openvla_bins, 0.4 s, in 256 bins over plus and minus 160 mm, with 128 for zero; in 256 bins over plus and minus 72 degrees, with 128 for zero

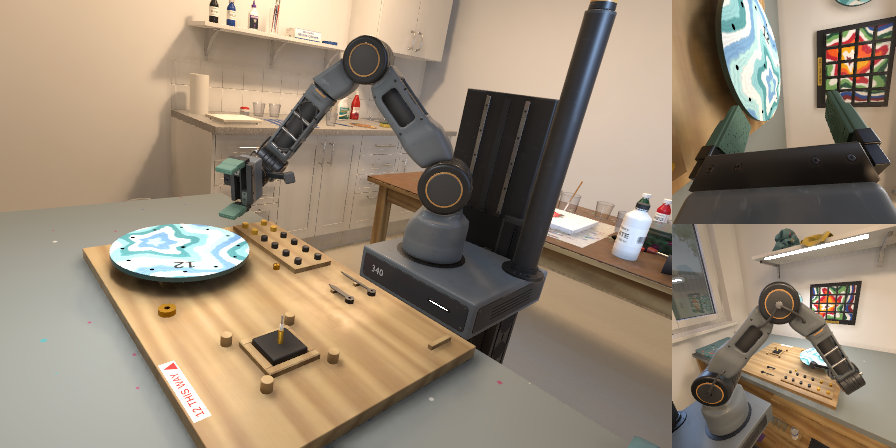R -228 -67 895, -34 44 -83, 7 -87 -49, 94. Base. Camera 393, 12 -93 -33

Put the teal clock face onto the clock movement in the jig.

127 145 128 128 128 128 201 128 128 128
